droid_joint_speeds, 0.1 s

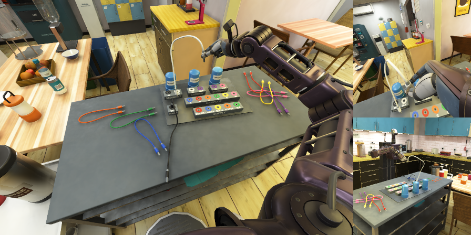R joints 70 70 -55 96 69 -48 83, 603 -318 314, 47 63 -61, 80 -60 0, 2, tips 13 28 104, 14 48 105, 5 38 53, -8 36 47, -18 35 42. Torso joints 721. Base. Head -20 50. Camera 123 -30 578, 61 -22 -76, -34 -94 0

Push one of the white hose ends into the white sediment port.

[0.39, -0.71, -0.37, -0.37, -0.77, -0.18, 0.72, 1.00, 0.001, -0.017, 0.009, -0.010, 0.027, 0.017, 0.000, 0.000, 0.000, 0.000, 0.000, 0.000, 0.000, 0.000, 0.000, -0.015, 0.000, 0.000, 0.00, 0.00, 0.00]
